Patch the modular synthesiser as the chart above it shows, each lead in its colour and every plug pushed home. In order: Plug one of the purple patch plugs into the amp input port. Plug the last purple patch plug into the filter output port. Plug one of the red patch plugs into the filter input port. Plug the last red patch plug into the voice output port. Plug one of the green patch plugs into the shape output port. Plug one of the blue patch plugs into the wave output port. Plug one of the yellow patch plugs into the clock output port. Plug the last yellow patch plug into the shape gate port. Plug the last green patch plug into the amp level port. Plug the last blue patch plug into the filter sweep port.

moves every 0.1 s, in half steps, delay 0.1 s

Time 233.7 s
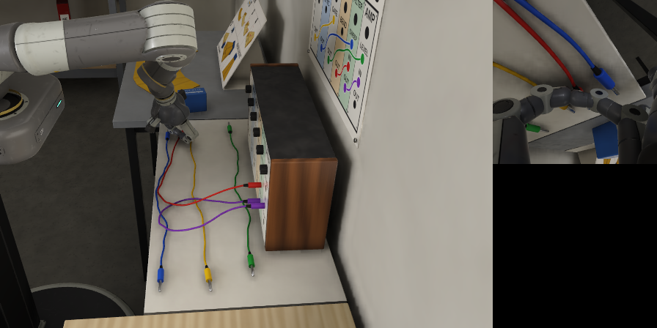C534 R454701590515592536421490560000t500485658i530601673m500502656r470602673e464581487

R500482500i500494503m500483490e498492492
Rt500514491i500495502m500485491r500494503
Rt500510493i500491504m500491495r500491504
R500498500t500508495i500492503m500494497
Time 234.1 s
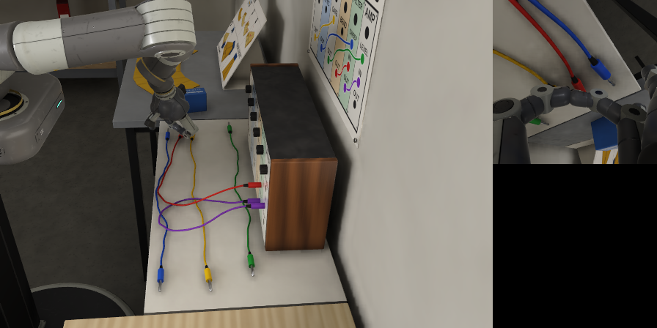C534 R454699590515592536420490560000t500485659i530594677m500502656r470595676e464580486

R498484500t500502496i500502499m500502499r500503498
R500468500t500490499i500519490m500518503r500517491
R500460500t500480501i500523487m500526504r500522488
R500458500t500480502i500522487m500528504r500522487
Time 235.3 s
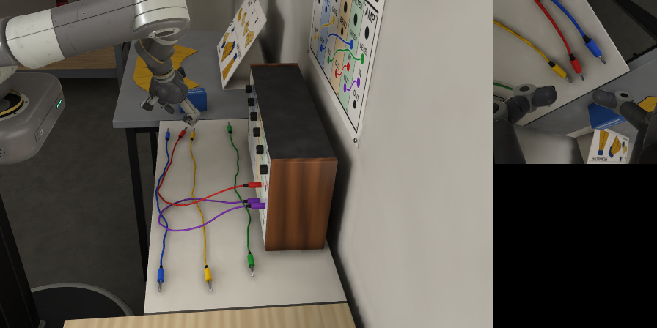C534 R454686590515592536420490560043t500465658i530622660m500532660r470625657e461569484

R500544508500522500500t500507500m500495500e515546523
R499560510500526500500i500503497m500495500
R499564510500524500500m500495500
R498556506500514498500t500504499m500495500
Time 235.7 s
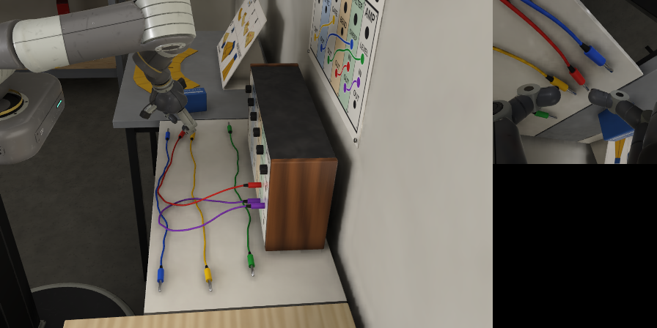C534 R454698592520592532432489573032t500471658i530621660m500526660r470625657e464580490

R500542502m500495500
R500524500t500503499m500495500
R500508500502500500500t500503500m500495500
Rt500504500m500495500
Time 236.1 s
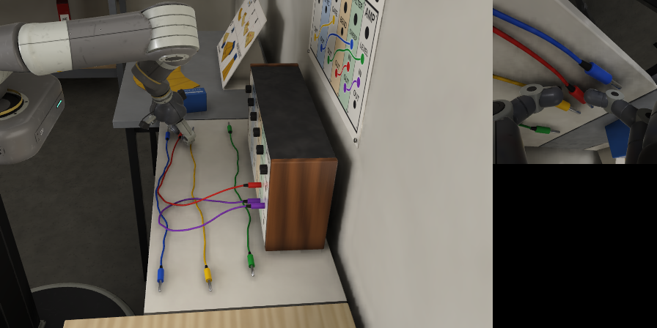C534 R454704593522592532434490574023t500474658i530621661m500520660r470625657e465585493

Rt500504500m500495500
Rt500504500m500495500
Rt500504500m500495500
Rt500504500m500495500
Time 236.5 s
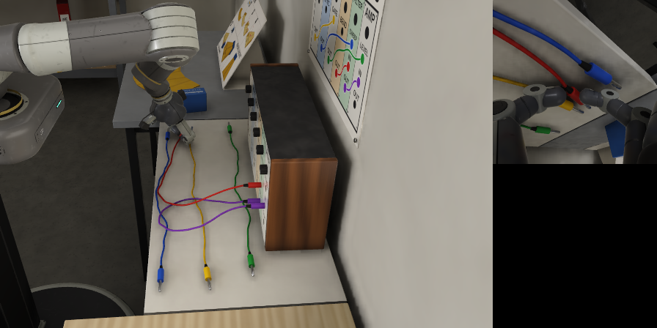C534 R454704593522592532434489574013t500478658i530621661m500514660r470625657e465585492

Rt500505500m500495500
Rt500501500m500498500
Rt500503498i500503497m500494497r500498502
R500500500t500504498i500501499r500495504
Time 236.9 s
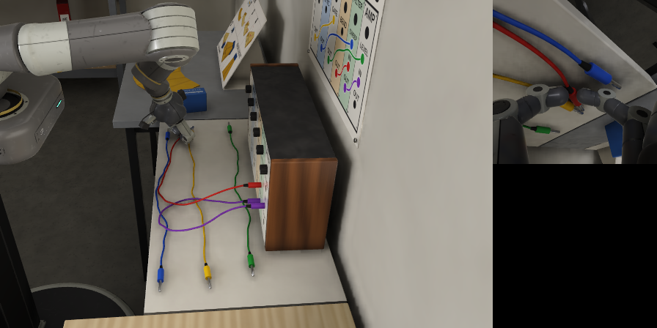C534 R454704593522592533434489574009t500480658i530621661m500512661r470624657e465585492

Rt500504498i500500499m500494497r500495505
Rt500504498i500500499m500494497r500494505
Rt500505498i500501499m500493497r500494505
Rt500505497i500502498m500492496r500497503
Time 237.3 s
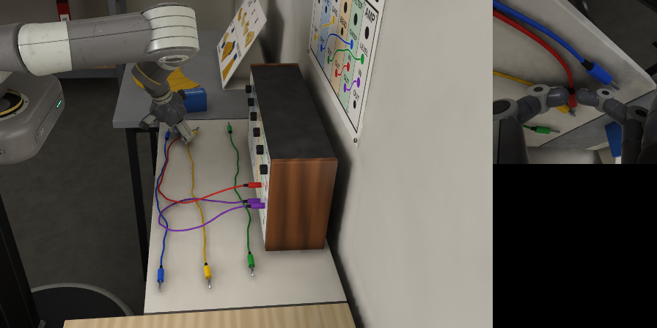C534 R454704593522592533434489574006t500481658i530616665m500510660r470618663e465585492

Rt500506497i500502498r500496503
R500498500t500507496m500491495
R500478500i500503498m500490495
R502454496t500508496i500502498m500489494r500496503e495470484
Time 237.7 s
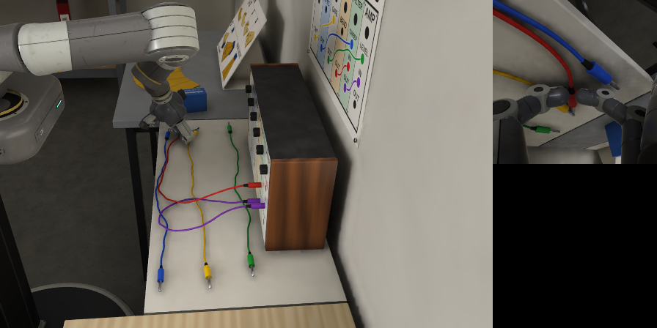C534 R454702593522592533434489574006t500481658i530613667m500510660r470614666e464583492

R511440475498506500500i500499500r500493504
R523440447498514500500t500509496i500497502m500488493r500492505
R534454418500522500500t500509495i500499501m500487492r500493505
R546472394500526500500m500486492r500492504e479466405
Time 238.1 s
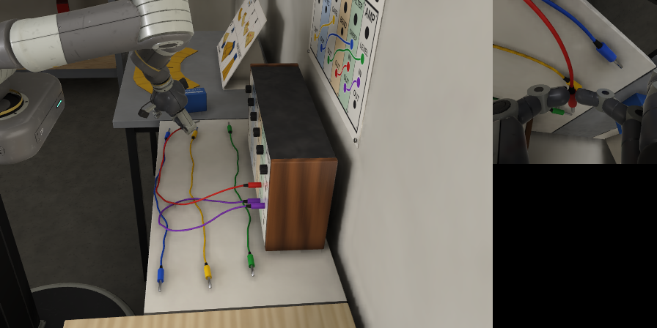C534 R459690582525592530441490580006t500481659i530607671m500510660r470607671e461573480

R552482385498530500500t500510494m500485491r500496502e475474401
R552484385498530500500i500503498r500500499e469472408
R550484384498530500500t500511494m500484490r500500499e463470412
R550484384496530500500m500483490e458470416
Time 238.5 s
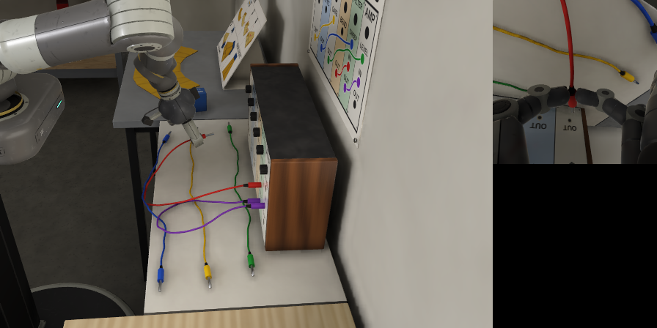C534 R470686556531592523461490592006t500481659i530611669m500510660r470603672e454566458

R550484384496530500500t500512493m500482489r500498501e454472421
R552484387498530498500e452472427
R552488391498528498500m500481488r500499501e453476435
R551496399496526500500t500510494i500498501m500484491r500496502e461486448
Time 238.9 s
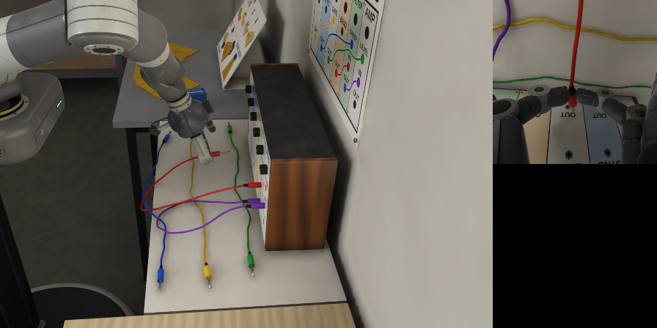C534 R482683530536592514482492598006t500481659i530611668m500510660r470601673e443561441

R548524430498518500500t500508495i500497502m500488493r500494503
R544552466498510500500
R537560490t500509495i500496502m500486492
R526550501t500511494i500498501m500484490
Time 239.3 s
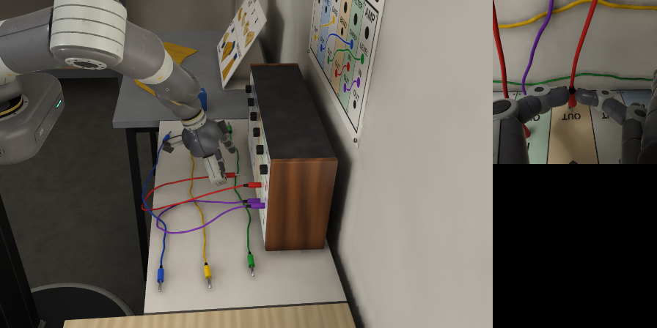C534 R491692520536593510492493599006t500481659i530608670m500510661r470596676e444567438

R512526501t500512493i500498501m500482488
R504508500t500514491i500496502m500479486
Rt500514492m500479487r500499501
Rt500511494i500494503m500484491r500497502
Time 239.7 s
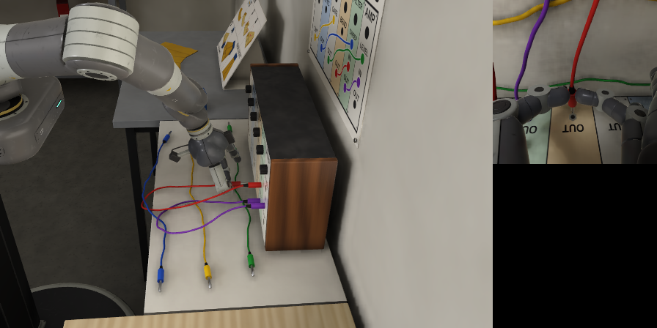C534 R493695520537593509492493599006t500481659i530603673m500510661r470595676e446570439

R500498502t500509495i500494503m500487493r500497501
R508496504500506500500r500498500
R516494507500510500500i500496502r500500499
R518496507500508500500t500510495m500486492r500502499
